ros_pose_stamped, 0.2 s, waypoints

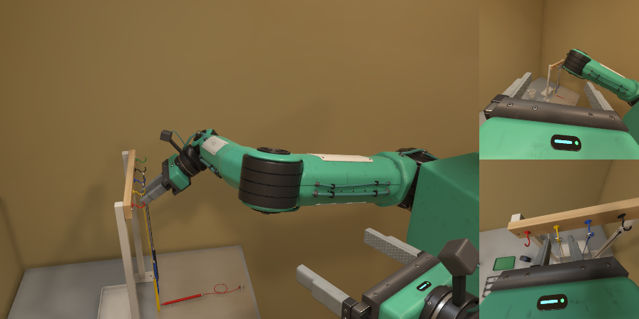R 620 -567 1295, 80 -15 -58, -19 -98 0, 34. L 467 64 1541, 28 -96 -7, -96 -28 -1, 110. Camera 731 417 1895, -31 -83 -46, -94 35 0
right_pose: {position: {x: 0.6200, y: -0.5675, z: 1.2949}, orientation: {x: 0.886, y: -0.085, z: 0.454, w: 0.041}}
right_gripper: {position: 0.0344}
left_pose: {position: {x: 0.4672, y: 0.0639, z: 1.5414}, orientation: {x: 0.583, y: -0.441, z: 0.547, w: 0.407}}
left_gripper: {position: 0.1100}

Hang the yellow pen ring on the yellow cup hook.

right_pose: {position: {x: 0.5915, y: -0.5612, z: 1.3043}, orientation: {x: 0.895, y: -0.085, z: 0.435, w: 0.040}}
left_pose: {position: {x: 0.4667, y: 0.0641, z: 1.5414}, orientation: {x: 0.583, y: -0.442, z: 0.548, w: 0.406}}
